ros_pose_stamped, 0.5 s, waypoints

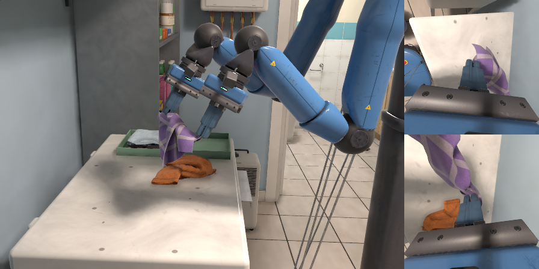R 560 102 243, 47 13 -88, 86 18 48, 3. L 457 255 241, 44 13 -89, 87 -31 38, 2. Base. Camera 435 1150 502, 3 -96 -29, -100 -4 2
right_pose: {position: {x: 0.5601, y: 0.1016, z: 0.2430}, orientation: {x: 0.606, y: 0.755, z: 0.203, w: 0.146}}
right_gripper: {position: 0.0026}
left_pose: {position: {x: 0.4571, y: 0.2550, z: 0.2407}, orientation: {x: 0.780, y: 0.580, z: 0.220, w: 0.083}}
left_gripper: {position: 0.0022}
base: {forward: 0.0000, left: 0.0000, turn_left: 0.000}

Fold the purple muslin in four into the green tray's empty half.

right_pose: {position: {x: 0.5511, y: 0.0921, z: 0.2449}, orientation: {x: 0.461, y: 0.851, z: 0.173, w: 0.182}}
right_gripper: {position: 0.0000}
left_pose: {position: {x: 0.4607, y: 0.2556, z: 0.2412}, orientation: {x: 0.736, y: 0.637, z: 0.208, w: 0.095}}
left_gripper: {position: 0.0025}
